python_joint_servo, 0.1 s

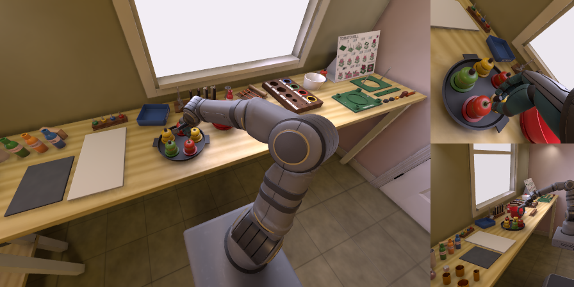R joints -113 -20 -97 113 -39 33 30, 500 68 123, -3 1 -100, 99 13 -3, 14, tips 13 27 104, 20 53 105, 5 53 105. Torso joints 494. Base. Camera 12 131 614, 61 -24 -76, -36 -93 0
arm.servo_j([-1.964, -0.349, -1.686, 1.972, -0.688, 0.577, 0.515])
arm.gripper.move(0.014)
arm.move_thumb(0.013, 0.027, 0.104)
arm.move_index(0.020, 0.053, 0.105)
arm.move_middle(0.005, 0.053, 0.105)
torso.move(0.494)
base.move(0.000, 0.000, 0.000)

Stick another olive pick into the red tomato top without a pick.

arm.servo_j([-1.921, -0.335, -1.638, 1.964, -0.672, 0.589, 0.503])
arm.gripper.move(0.026)
arm.move_thumb(0.013, 0.020, 0.104)
arm.move_index(0.020, 0.059, 0.105)
arm.move_middle(0.005, 0.059, 0.105)
